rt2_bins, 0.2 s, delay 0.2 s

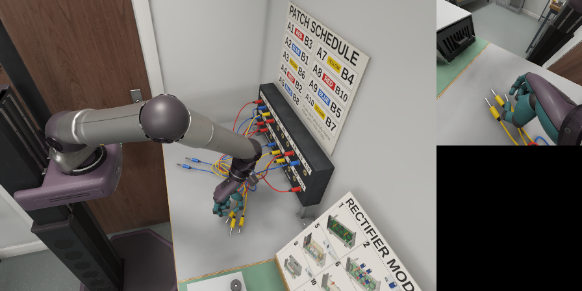R 486 -160 41, 17 -30 -94, -98 -2 -17, 8, tips 18 30 107, 18 64 108, 6 44 74, -10 40 66, -21 39 59. Base. Camera 346 -642 836, 15 71 -69, 98 -22 -1

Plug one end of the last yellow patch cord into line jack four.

0 129 123 121 128 126 129 232 128 128 128 128 128 128 128 128 128 128 128 128 128 128 128 128 128 128
